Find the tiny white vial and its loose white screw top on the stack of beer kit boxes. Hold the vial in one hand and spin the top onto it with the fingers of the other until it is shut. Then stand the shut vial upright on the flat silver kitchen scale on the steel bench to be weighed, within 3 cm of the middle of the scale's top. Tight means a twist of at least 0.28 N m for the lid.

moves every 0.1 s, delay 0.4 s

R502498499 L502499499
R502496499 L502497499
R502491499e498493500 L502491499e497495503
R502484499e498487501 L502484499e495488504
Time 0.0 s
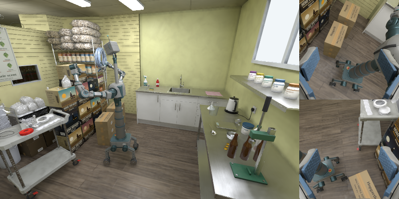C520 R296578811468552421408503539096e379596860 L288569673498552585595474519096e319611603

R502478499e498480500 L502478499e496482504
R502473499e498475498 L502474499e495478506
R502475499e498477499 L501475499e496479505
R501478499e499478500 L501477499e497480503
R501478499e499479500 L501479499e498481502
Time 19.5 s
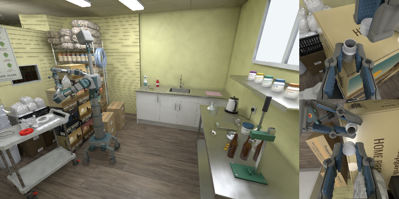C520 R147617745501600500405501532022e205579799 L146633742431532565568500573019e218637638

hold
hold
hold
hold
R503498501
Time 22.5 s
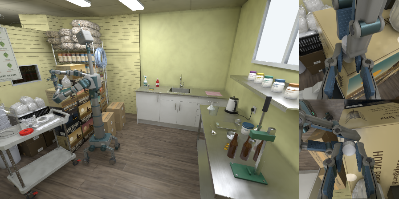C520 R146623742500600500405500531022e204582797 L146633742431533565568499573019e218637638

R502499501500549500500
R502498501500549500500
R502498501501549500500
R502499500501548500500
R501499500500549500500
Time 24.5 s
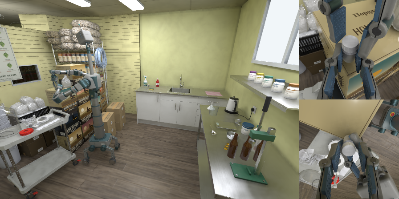C520 R146623742500600500594500535032e204579797 L146634742431533565568499573019e218637638

R502499500500451500500
R502499500500451500500
R502498500500451500500
R502498500500451500500
R502498500500451500500
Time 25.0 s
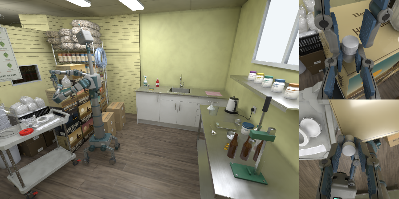C520 R146623742500600500529500596032e204581797 L146634742431533565568499573019e218637638

R502499501500451500500
R502499501500451500500
R502499500500451500500
R501499500500454500468
R501498500500472500500
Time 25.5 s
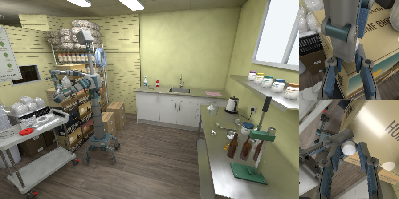C520 R146623742500600500441500581032e204582797 L146634742431533565568499573019e218637638

R502498500500490500500
hold
R502498500500504500500
R502499500500522500500
R502499500500542500500
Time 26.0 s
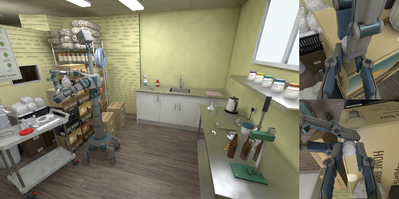C520 R146623742500600500405500531022e203583797 L146633742431533565568499573019e218637638

R502499500500551500500
R502499500500552500500e500496496
R502499500500552501500
R502498500500552501500
R502498500500552500500
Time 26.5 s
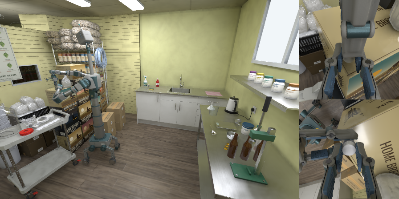C520 R146623742500600500433500574022e203583797 L146634742431533565568499573019e218637638

R501499501500551500500
R501499501501545501500
R501499501501538501500
R502499500500530501500
R502499500500525501500
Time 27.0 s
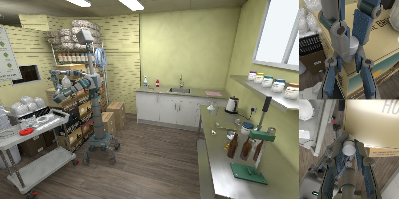C520 R146623742501600500524500597022e204581797 L146633742431532565568500573019e218637638

R502498501501519500500
R501498501501514500500
R501499500500511501500
R501499500500508501500
R502499501500505500500
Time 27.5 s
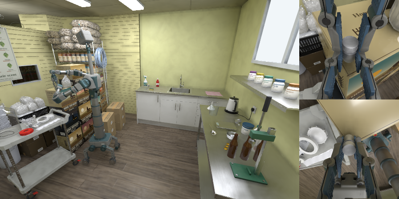C520 R146623742500600500571500571022e204580797 L146633742432532565569500572019e218637637

hold
hold
hold
R501498501501514500500
R501498501501526500500
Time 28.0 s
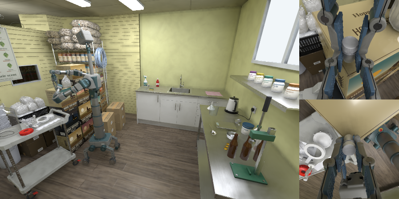C520 R146624742500600499578500562022e204580797 L146634742432533565569499572019e218637638

R501498501501520501500
hold
hold
hold
L501499499500498500510
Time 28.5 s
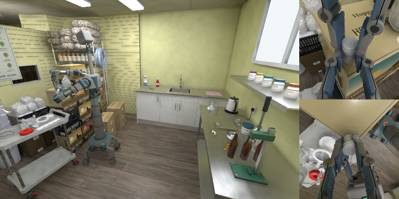C520 R146624742500600500591500542022e204580797 L146633742432532566569499572019e218637637

L501499499500499500507
hold
hold
L502498500500499500514
L503498500
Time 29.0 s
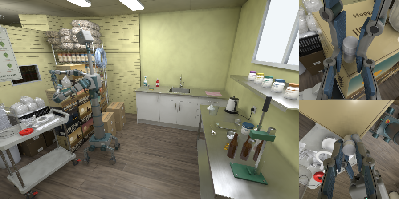C520 R146624743500600500591500541022e204580797 L146634742432532565569499572026e218637637

L507497496
L514495489
L521493481
R503497499 L527491474499499499500
R503493499 L529491466498497497500
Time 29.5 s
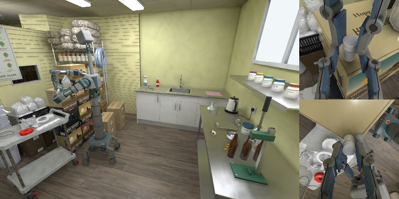C520 R146624742500600500591500541022e204580797 L147633741431532565568499573040e219638637

R503487500500499501500 L527491460496495494500e514487466
R504486503501496503500 L525492455495492492504e513481467
R506490507502491506500 L525491452494491491500e514479469
R510496512503486509500 L525491451494490490506e516478469
R513500515505482511500 L525491451493490489500
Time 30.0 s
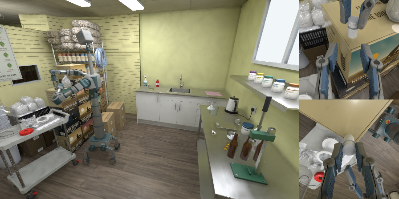C520 R146621742499600500591501541022e204578797 L160630725430537560565499576040e226636622

R514502517505479512500 L524491452493490489500
R514502517505478513500 L524492452493490490500
R515501516506477513500 L524492452493490490503
R516501514506477512500 L523492453494490490500
R516501513506478512500e514499528 L519492461495491491500
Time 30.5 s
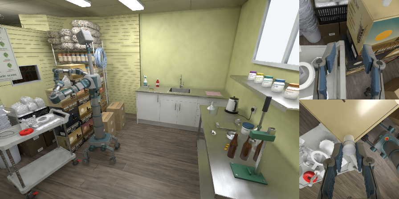C520 R151620748481598505575511565022e208576810 L172626698428555543549497587046e235624605

R516501513506478512500 L514494473496494493500
R516500513506478511500 L508496485497497496500
R517500512506478511500 L504498495
R517500511506479511500 L501499500499499499500
R518500511506479511500
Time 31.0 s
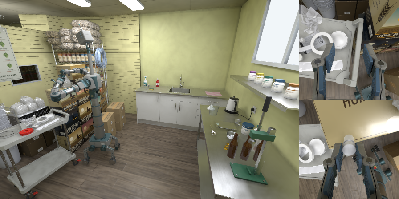C520 R159621755456590502537516592022e216576827 L183622676433569526535499594049e247614593

R519500510506479511500
R519500509506479511500 L502498501
R516499507505482510500e519506520
R512499504503488507500
R508499502502493504500
